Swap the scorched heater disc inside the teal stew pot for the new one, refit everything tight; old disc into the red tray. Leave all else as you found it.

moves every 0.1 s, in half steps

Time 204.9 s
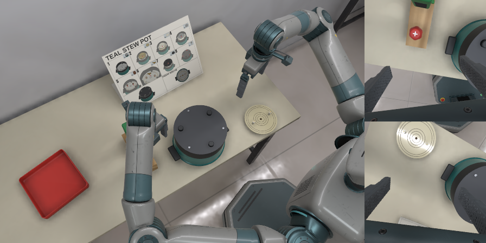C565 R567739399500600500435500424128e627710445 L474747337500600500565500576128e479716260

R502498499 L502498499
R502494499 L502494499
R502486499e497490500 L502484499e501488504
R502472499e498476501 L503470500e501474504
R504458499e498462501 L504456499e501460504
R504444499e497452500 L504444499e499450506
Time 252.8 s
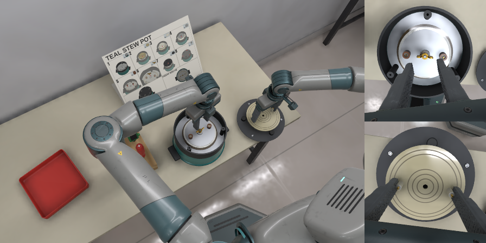C565 R592794393500600500413500450101e676714382 L520762368501600500574499567044e449686321

hold
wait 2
L501498499
R501498499
hold
hold
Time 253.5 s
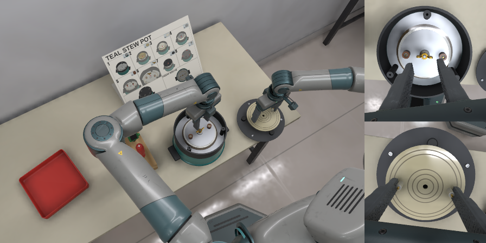C565 R593794393500600500413500450101e676714382 L520762368501600500574500567044e449686322

hold
hold
R497506497 L497504497500470500486
R496516499 L497510497500442500500
R494524497 L497514497500420500500
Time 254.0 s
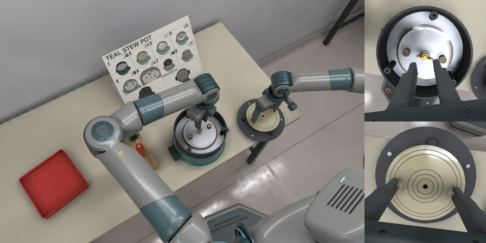C565 R592796393500600500413500450101e676715382 L520763368501600500559500581030e449686321

R496524499501498501500 L500514497500414500500
R497520497 L500514497500414500500e504504504
R499516499 L500514497500414500500
L498514496500414500500
L498516496500412500500
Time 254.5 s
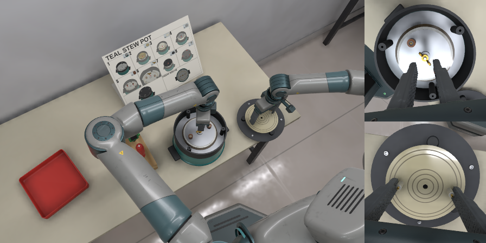C565 R592800393500600500414500450101e675717382 L520766368500600500498500600030e449688322

L497516497499412501500
R499500499500500500500 L497518497499416501500
L500524497501436501500
L500534497501458501500
L500544497
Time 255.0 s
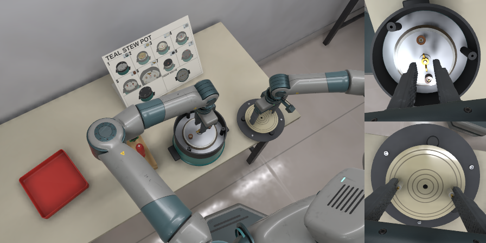C565 R592800393500600500414500450101e675717382 L520772368499600500451500587030e450691322

L500548497500492500500
R500500497 L499534499
L500518497500500500470
hold
hold
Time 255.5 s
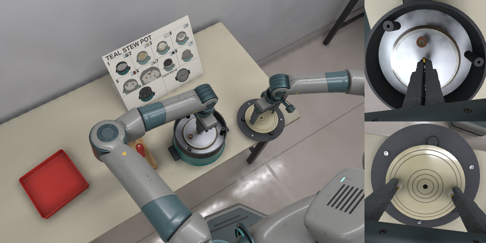C565 R592800393500600500414500450101e675717382 L520778368500600499449500586003e450695323

hold
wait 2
R500490497500500500517
R500474497 L499498499501496499500
R499442499 L499498499501480499500e500496500
R499418499500506500460 L499498499501462499500
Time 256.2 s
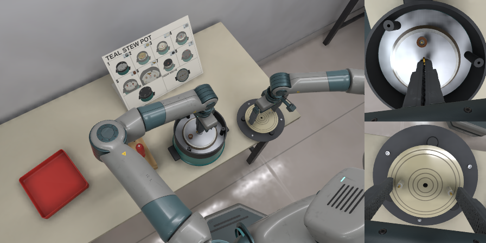C565 R592796393500600500414500450118e675715382 L520778368500600499447500585003e450695322

R494426500500534500460 L499498499500448500500
R493450502500564500475 L499498499500442500500
R490472505500588500500e489492506 L499498499501442501500
R489480506500596500500 L499498499501442501500
R488480508500600500500 L499498499501442501500
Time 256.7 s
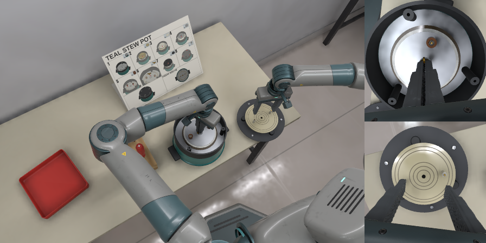C565 R591785394500600500400500493073e675711383 L520778368500600499418500557003e450695322

R486480506500600500500 L499498499500442500500
R487480505500600500500 L499498499500442500500
R489480506500600500500 L499498499501440501500
R489480506500600500500 L499498499501440501500
R489482506500600500500 L497498500501444501500
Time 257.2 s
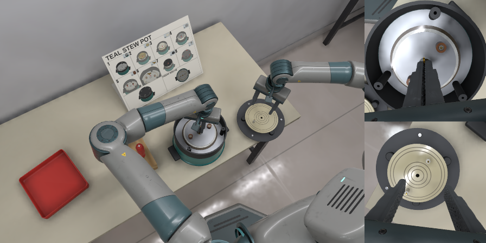C565 R588782396500600500417500556073e672712384 L520778367500600499402500521003e450697322

R487482505500600500500 L497498500500462500500
R487480505500600500500e486498506
R486480506501598501500 Le503494503
R488480508501598501500 L497498500501498501500
R488480508500600500500
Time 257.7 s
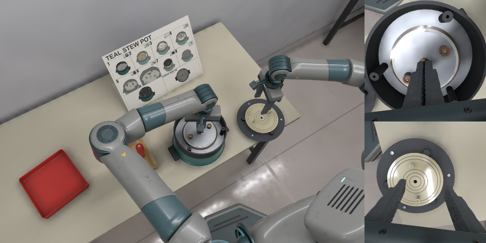C565 R586777397500600500485500599073e670712385 L520778367500600499400500499003e450696322

R489482506500600500500
R487480505500600500500
R487480505500600500500
R487480505500600500500
R489480506500600500500
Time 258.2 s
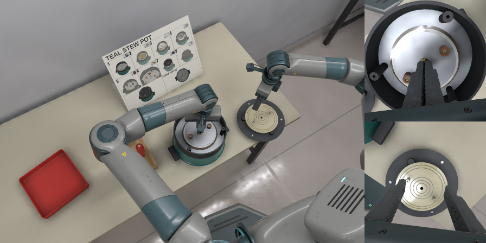C565 R583774399500600500556500583073e667713386 L520778367500600499400500499003e450696322

R489480506500600500500
R488480508500600500500
R488480508500600500500
R487482505500600500500e483496506
R487480505500600500500
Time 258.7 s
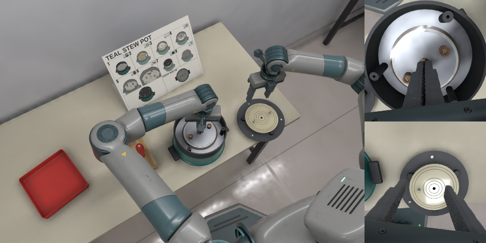C565 R581770401499600500597501522073e664713387 L520778367500600499400500499003e450696322

R489480506501598499500
R489480506500598500500
R489482506500594500500
R492488503500568500500
R494492500
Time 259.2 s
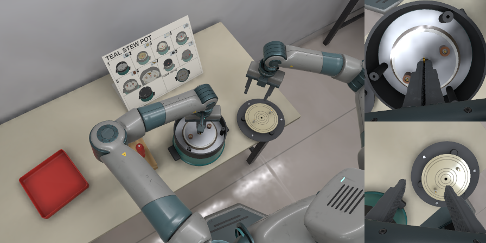C565 R579766403499600500589500455073e661713388 L520778367500600499400500499003e450696322

hold
hold
hold
L497498500501500501537
hold
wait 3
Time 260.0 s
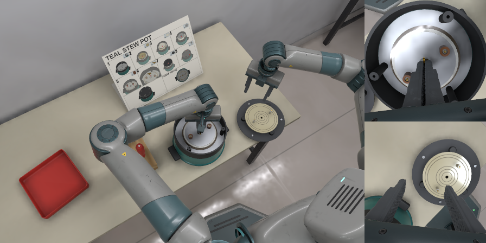C565 R578766403500600500587500451073e661713388 L520778368500600499400500499014e450696322

hold
hold
hold
L500498500500502500500
L492498517500506500500
L483496536501512499500
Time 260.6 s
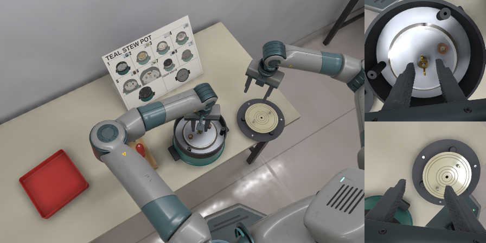C565 R578766403500600500587500451073e661713388 L519777370499600500400499501040e450696323

L473498541501514499500
L465498533500516500500
L460498515500516500500
L457496499500516500500
L459496479500516500500
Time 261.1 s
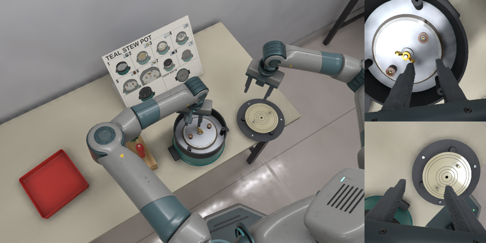C565 R578766403500600500587500451073e661713388 L512777374500600500401500513040e448696321

L469498460500516500500
L481498447500516500500
L493498442500516500500
L509498449500518500500
L525498464500518500500
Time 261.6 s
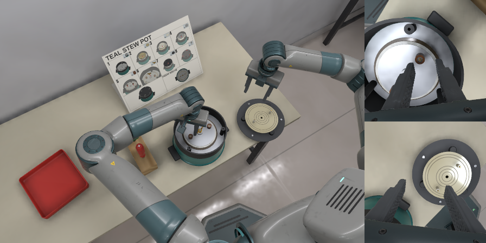C565 R578766402500600500587500451073e661713388 L509777365500600500403500525039e442696315

L537498480499518501500
L545498495499516501500
L546498515500516500500
L541498532499516499500e538496538
L532498548499516499500
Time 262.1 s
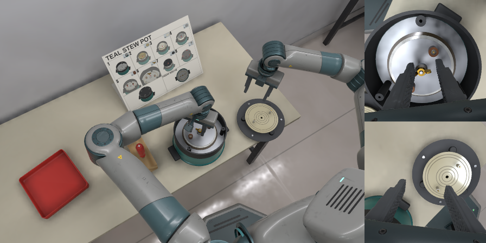C565 R578766402500600500587500451073e661713388 L517777367499600499407500536039e447696320

L524498557500516500500
L505498556501516499500
L488498546501516499500
L467498530501516499500
L460496515503516500500
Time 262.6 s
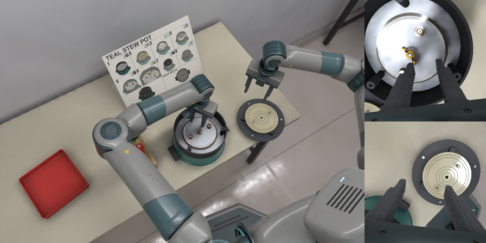C565 R578766403500600500587500451073e661713388 L518777376500600499412501547040e452695324

L456498495501516501500
L458498475501516501500
L463498461501516501500
L471498452500516500500
L489498450500518500500
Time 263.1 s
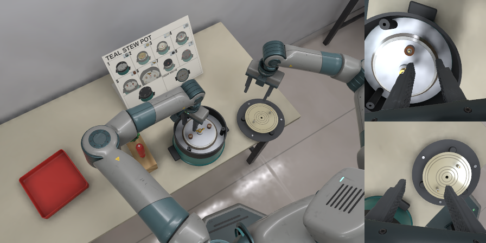C565 R578766403500600500587500451073e661713388 L510777372500600500418500557040e445695318

L509498454500518500500
L527498465500516500500
L540498477499516501500
L548498498497516500500
L552498518499518499500
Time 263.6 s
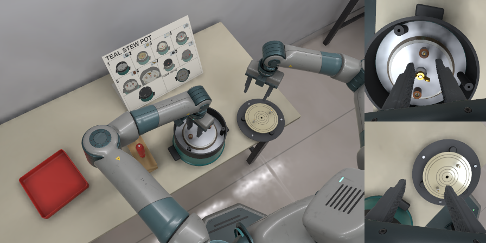C565 R578766403500600500587500451073e661713388 L514777366499600500425500566039e446695319

L550498535500516500500
L543498542500516500500
L526498548501516499500e538498532
L506498546501516499500
L485498540501516499500
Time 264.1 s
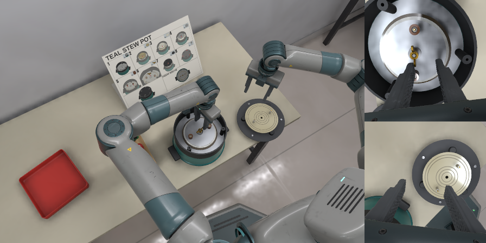C565 R578766403500600500587500451073e661713388 L521777376500600499435500576040e454695326

L470498530501516499500
L457498512501516499500
L453498495501516501500
L464498486
hold
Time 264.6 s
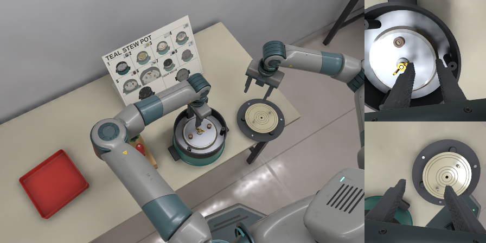C565 R578766403500600500587500451073e661713388 L514777377500600500443500582040e451695323

hold
L497498497
hold
hold
hold
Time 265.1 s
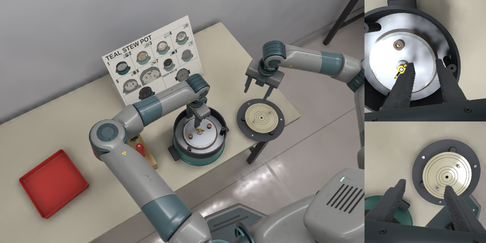C565 R578766403500600500587500451073e661713388 L513777377500600500444500583040e450695323

L487498485500506500500
L475498471500512500500
L477498460500516500500
L492498455500516500500
L512498457500516500500
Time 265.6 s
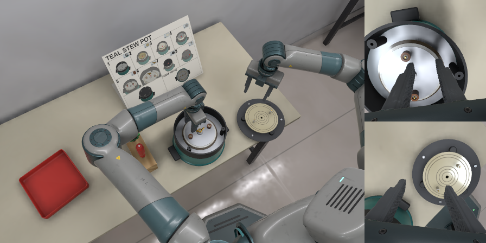C565 R578766403500600500587500451073e661713388 L511777372500600500450500587039e446694319

L528498463500516500500
L544498478499518499500
L555498496499518499500
L560498514499516499500
L556498524500516500500
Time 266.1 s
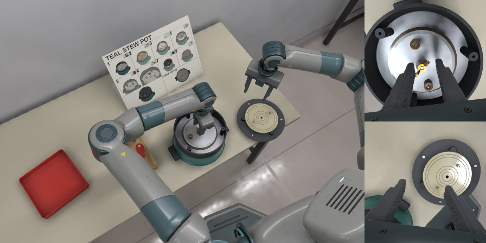C565 R578766403500600500587500451073e661713388 L520777370500600500462500593040e450695322

L543498534500516500500
L523496540500516500500
L502496542500516500500e522496517
L485496540501516499500e509494508
L467498527503516500500
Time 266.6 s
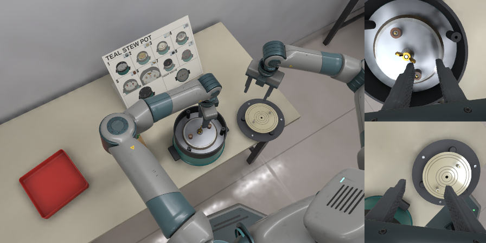C565 R578766403500600500587500451073e661713388 L523777378500600499474501597040e456695328

L454498512501516499500
L447498495500516500500
L447496484500516500500
L459498471501516501500
L476498461500516500500
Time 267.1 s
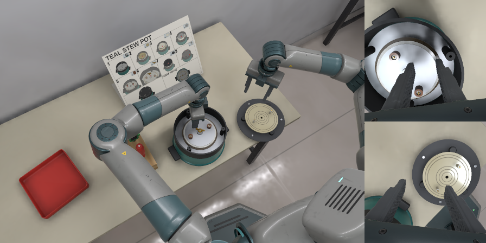C565 R578766403500600500587500451073e661713388 L513776376500600500486500599039e450694323

L495498455500516500500
L514498456500516500500
L534498463500518500500
L546498474499516501500
L539500481499512501500
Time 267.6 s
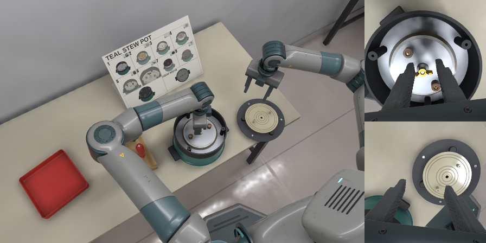C565 R578766403500600500587500451073e661713388 L518776369499600500498500600039e449694321

L525500485500500500461
L508500488500462500500
L501498493501422499500
L500498497500392500500e500506500
L500498497500382500500
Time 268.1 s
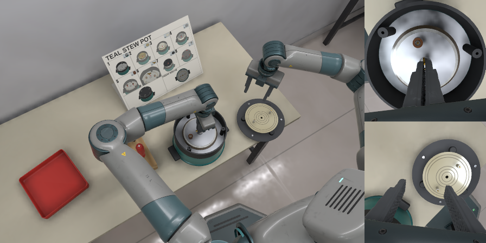C565 R578766403500600500587500451073e661713388 L520777368499600500455500590003e450695322

L500498497500378500500
L499498499501378499500e499504499
L499498499500378500500
L499498499500378500500
L499498499501378501500
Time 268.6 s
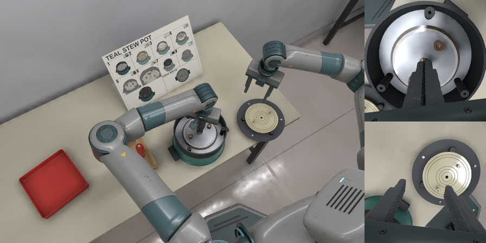C565 R578766403500600500587500451073e661713388 L520777368500600499402500520003e450696322

L499496499501380501500
L499496499501388501500
L499494499501402501500
L499486499501434501500
L497474500501466501500
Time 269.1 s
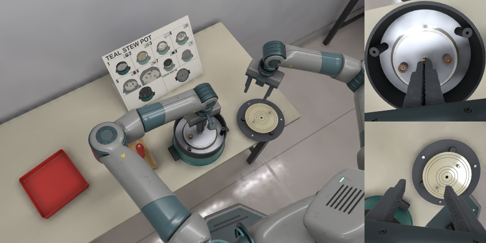C565 R578766403500600500587500451073e661713388 L520775368500600500412500452003e449697322

L499454499
L499440499e499460499
L500450497
hold
L500490497
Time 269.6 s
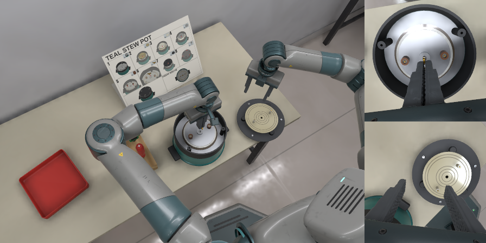C565 R578766403500600500587500451073e661713388 L520767368500600500414500450003e449691322

hold
hold
hold
L485474508500532500500
L471454520500562500500
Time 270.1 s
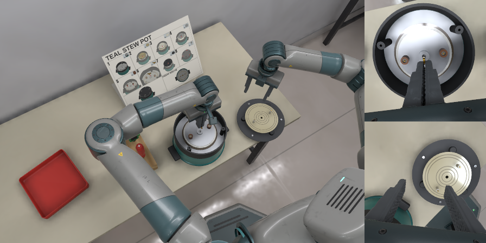C565 R578766403500600500587500451073e661713388 L519765369499600500409500458003e449690322

L460454529500586500500
L457470529499592499500
L457486529500596500500
L456494530500596500500
L456498530500596500500
